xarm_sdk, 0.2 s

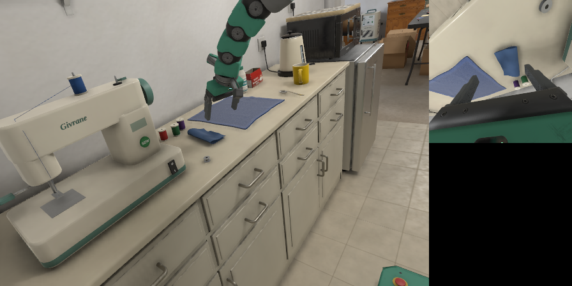R 742 145 975, 43 -11 -90, 29 96 2, 100. Camera 190 771 1268, 63 -64 -44, -76 -62 -18
arm.set_servo_cartesian([741.9, 145.3, 975.2, 178.6, 26.3, 162.7])
arm.set_gripper_position(776)

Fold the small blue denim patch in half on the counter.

arm.set_servo_cartesian([736.6, 149.2, 977.5, 179.7, 25.9, 163.2])
